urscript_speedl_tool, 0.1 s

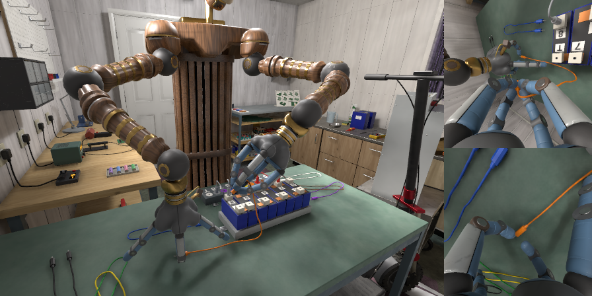R -123 506 512, 0 100 0, 27 1 -96, 24, tips 0 -22 163, 146 0 158, 0 22 163, -145 0 158. L 54 308 556, -67 71 -22, 26 50 83, 7, tips 0 12 178, 14 0 179, 0 -14 179, -13 0 179. Base. Camera 529, 0 33 94, 100 -1 0

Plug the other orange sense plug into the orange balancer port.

speedl(in_tool([0.002, -0.001, 0.045, 0.00, 0.00, 0.00]), a=5) # right
rq_move(223) # right
set_thumb([0.000, 0.000, 0.000]) # right
set_index([0.000, 0.000, 0.000]) # right
set_middle([0.000, 0.000, 0.000]) # right
set_ring([0.000, 0.000, 0.000]) # right
speedl(in_tool([0.000, 0.000, 0.000, 0.00, 0.00, 0.00]), a=5) # left
rq_move(255) # left
set_thumb([0.000, 0.010, 0.000]) # left
set_index([0.000, 0.000, 0.000]) # left
set_middle([0.000, 0.000, 0.000]) # left
set_ring([0.000, 0.000, 0.000]) # left
set_base([0.000, 0.000, 0.00])
